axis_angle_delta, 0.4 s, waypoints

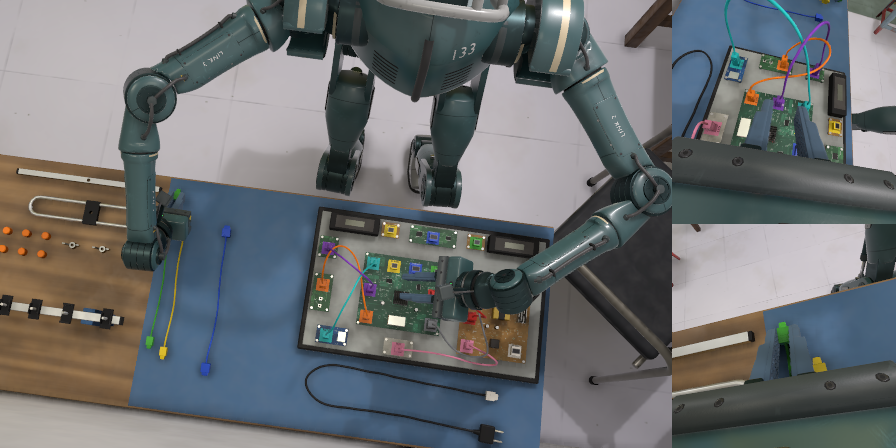R 362 -466 17, -71 1 -71, 1 100 0, 13. L 501 38 159, -1 -75 -66, -100 1 0, 26. Base. Camera 666 -87 1420, -21 -2 -98, -14 99 1

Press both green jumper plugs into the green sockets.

right position: 0.3 0.4 2.5; rotation: 0.42 -0.61 0.67 1.5; gripper: 0.0
left gripper: 3.4
base: 0.0 0.0 0.0
